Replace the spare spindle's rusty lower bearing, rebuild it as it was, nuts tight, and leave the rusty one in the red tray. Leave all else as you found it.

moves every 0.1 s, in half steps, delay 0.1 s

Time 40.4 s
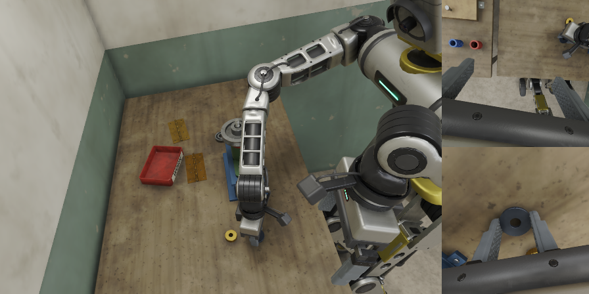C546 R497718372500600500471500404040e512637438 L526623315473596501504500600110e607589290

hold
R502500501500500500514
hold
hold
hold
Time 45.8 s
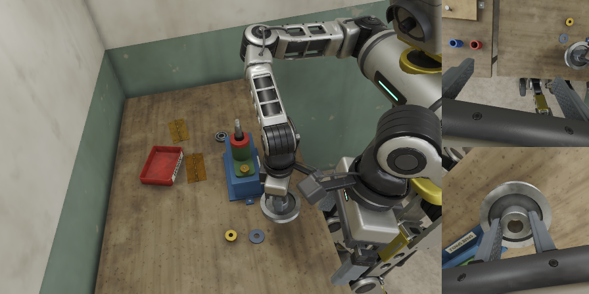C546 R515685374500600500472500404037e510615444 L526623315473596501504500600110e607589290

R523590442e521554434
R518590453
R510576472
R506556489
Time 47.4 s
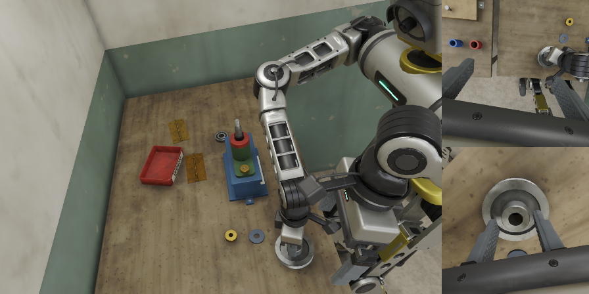C546 R520704361500600500472500404049e515627430 L526624315473596501504500600110e607589290

R486404536500496500500
R480406546500494500500
R476414555500496500497
R474420563501496498500
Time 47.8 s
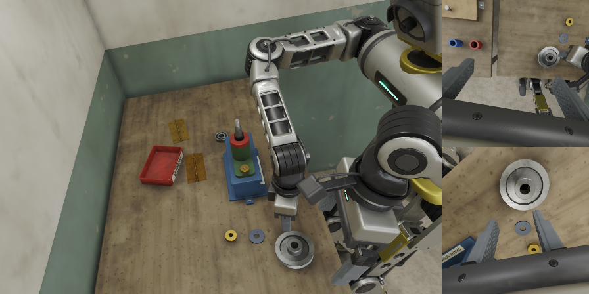C546 R516685370500600499475499403049e511615441 L526624315473596501504500600110e607589290

R472426571503496499500
R468430574502494501500
R466436577500494500500
R464442581
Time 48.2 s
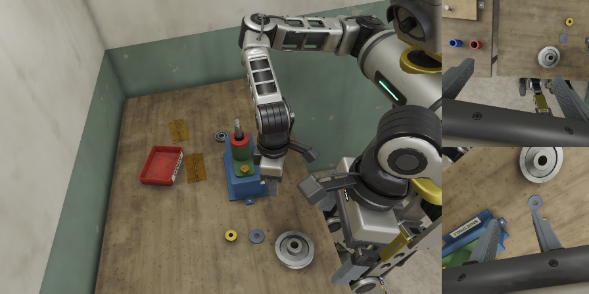C546 R510669386500600499479499402046e509607458 L526624315473596501504500600110e607589290

R464448585501496498500e508474583
R462452589503494499497
R462458590
R461464592502496501500
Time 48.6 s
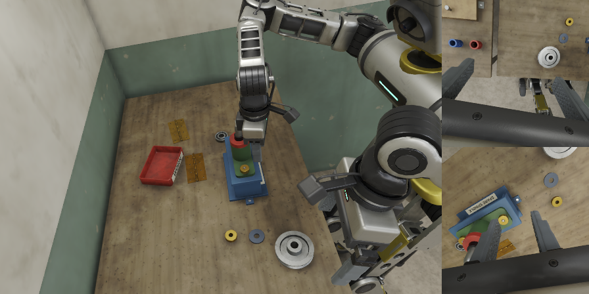C546 R502659404500600500482500402043e511603476 L526624315473596501504500600110e607589290

R460474594500496500500
R459482596500496500500
R463500587
R471522568e517516550
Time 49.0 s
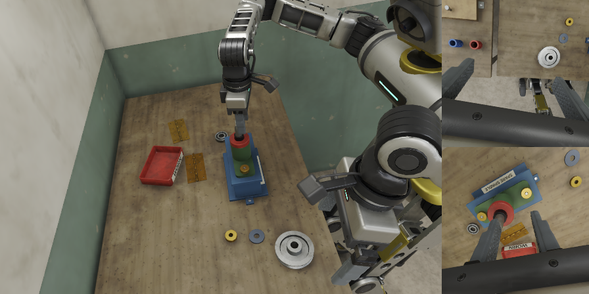C546 R494655422500600499484499401043e515605489 L526623315472596501504500600110e607589290

R482550543e510518532
R492574519
R498580504
R500570500
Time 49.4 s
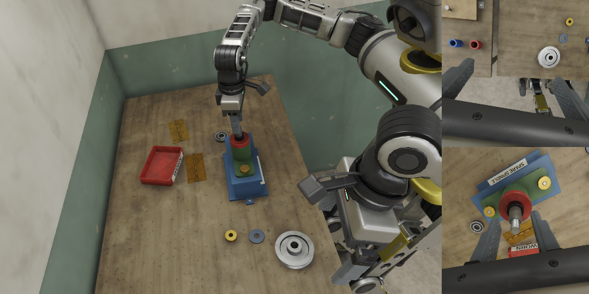C546 R491667430500600500484500401043e517609497 L526623315472596501504500600110e607589290

R500548500
R500522500
hold
hold
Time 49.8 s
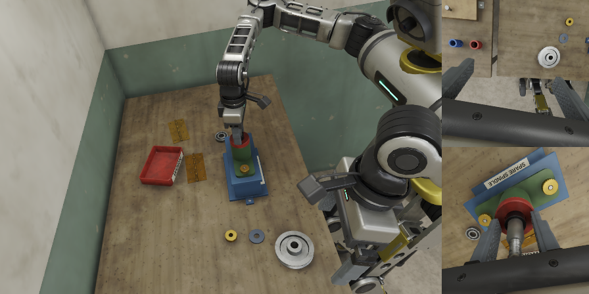C546 R491675430500600500484500401043e516614497 L526623315473596501504500600110e607589290

R500498500500500500460
R500498500500500500460
R500500500500500500460
R500500500500500500490
R500494500500500500490
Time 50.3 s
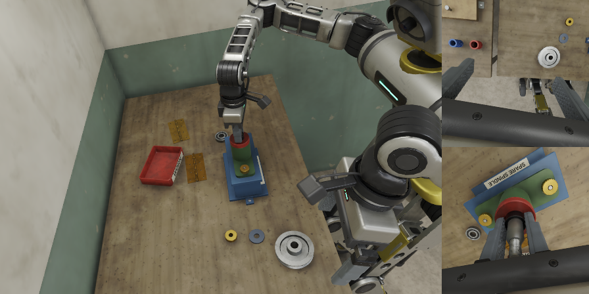C546 R491675430500600500484500401026e516614497 L526623315473596501504500600110e607589290

R500468500500500500490
R500436500
R500408500
R499400502
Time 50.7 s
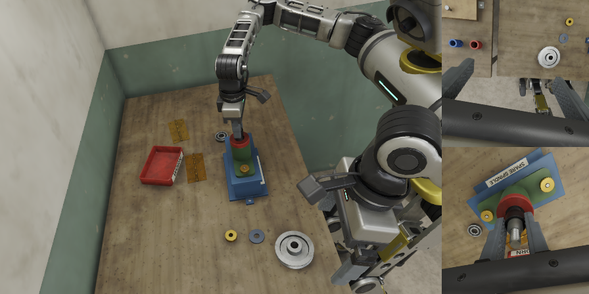C546 R491666430500600500484500401026e517610497 L526623315473596501504500600110e607589290

R492424511e511466501
R483460527
R469504554
R457540573500502500500
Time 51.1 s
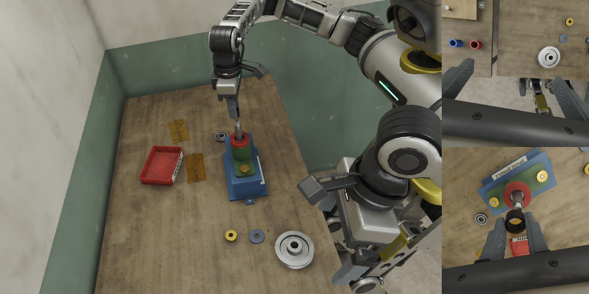C546 R488653434500600500484500401026e519606500 L526623315473596501504500600110e607589290

R453564581500504500500
R454570580500506500500
R456572576502506501500
R456572574502504501500
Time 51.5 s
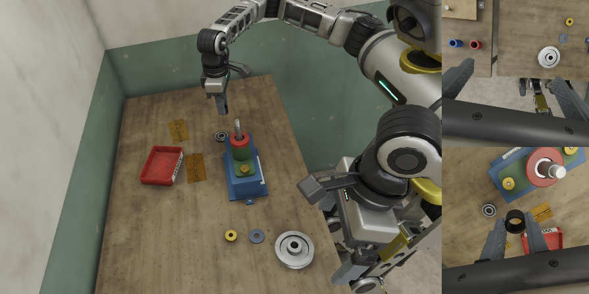C546 R479666450501600500481500402026e523615508 L526623315473596501504500600110e607589290

R456574574500504500500e510526519
R456578574500506500500e511524517
R458580571501506503500
R460580567501506503500
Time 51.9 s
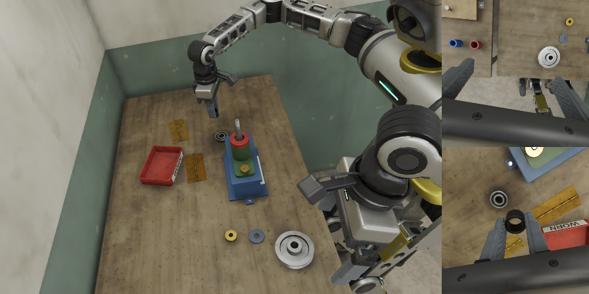C546 R469682466501600500477500403026e525621512 L526623315472596501504500600110e607589290

R460582567
R462586564500504500500
R465590558500504500500
R470590549
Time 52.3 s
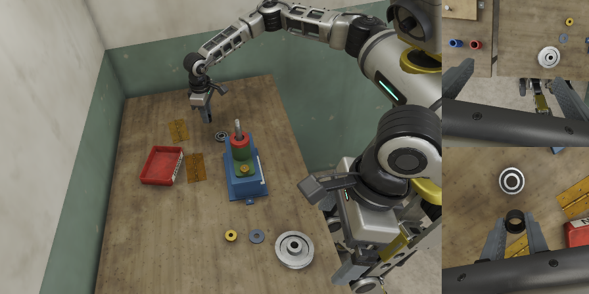C546 R461700480501600500474500403026e523628510 L526623315473596501504500600110e607589290

R481576533
R489558517
R495532506
hold
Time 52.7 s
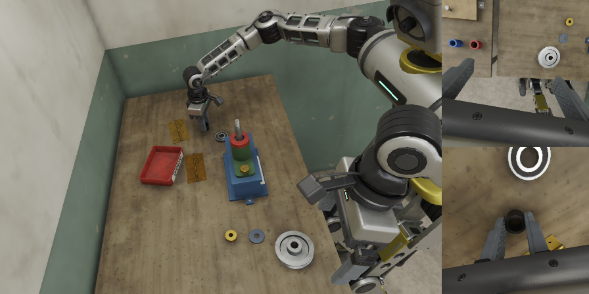C546 R457715487500600500474500404026e521635507 L526623315473596501504500600110e607589290

hold
hold
R501502498500502500516
hold
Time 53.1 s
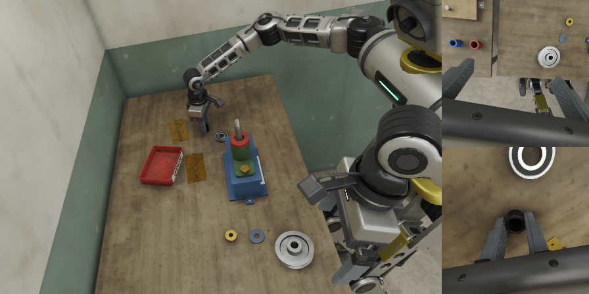C546 R457716487500600500473500404042e521635507 L526624315473596501504500600110e607589290

hold
hold
R499482497
R500452496500498500500
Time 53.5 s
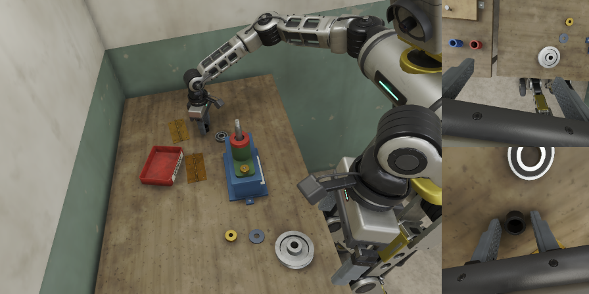C546 R457715486500600500473500404042e521634507 L526623315473596501504500600110e607589290

R506422489500496500504
R513404480500496500500e512454520
R519398467500496500505e514452516
R524400458500494500500e513456514
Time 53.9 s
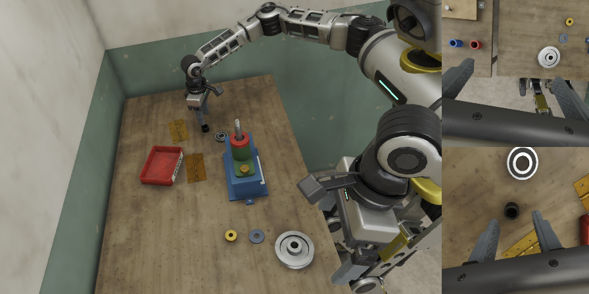C546 R460696482500600500476500403051e524625511 L526623315473596501504500600110e607589290

R530406451500494500504
R534410443500494500500
R538416436501492498505
R538420432499492497500
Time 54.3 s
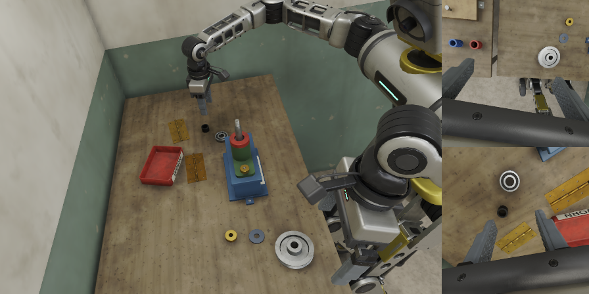C546 R466678472499600500480500402060e526620513 L526623315473596501504500600110e607589290

R541426427498492499504
R544432424500492500500
R546438420501492498504
R549446415501494498500e485466469
